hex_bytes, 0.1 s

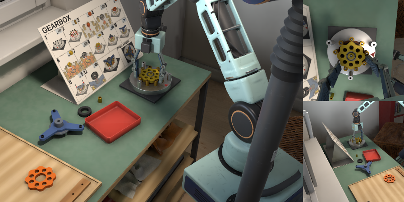R 20 840 1181, 0 100 0, 95 0 -32, 86. Base. Camera 903, 2 63 77, 100 -4 0

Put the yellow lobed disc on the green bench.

80080080080E7FC8005FF800800800
